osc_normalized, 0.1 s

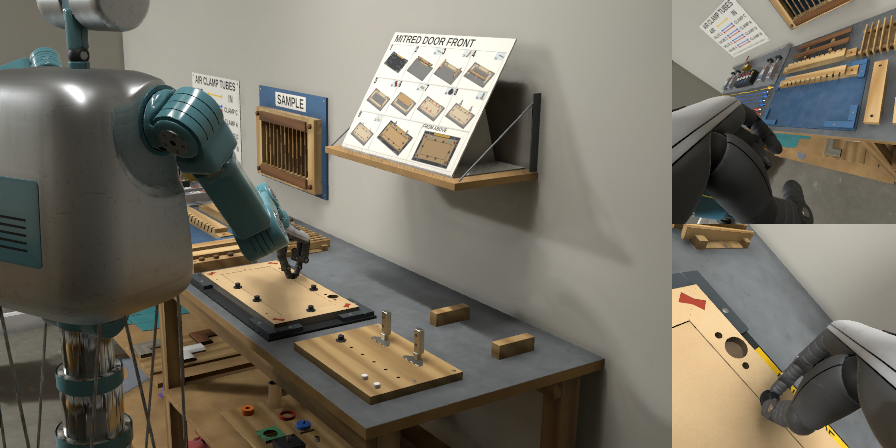R 563 -106 22, 1 1 -100, 94 -33 1, 1, tips 15 33 124, 16 55 125, 7 44 63. L 381 382 316, 0 0 -100, -94 -35 0, 21, tips 16 -22 106, 17 -72 108, 7 -44 74. Base. Camera -1090 -1182 656, 84 49 -25, 50 -87 0

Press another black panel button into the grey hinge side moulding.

[0.004, 0.002, 0.029, 0.000, 0.000, 0.000, 1.00, -0.003, -0.036, 0.012, -0.006, 0.039, 0.013, 0.000, 0.000, 0.000, 0.000, 0.000, 0.000, 0.000, 0.000, 0.000, 0.57, 0.000, 0.000, 0.000, 0.000, 0.000, 0.000, 0.000, 0.000, 0.000, 0.000, 0.000, 0.000]
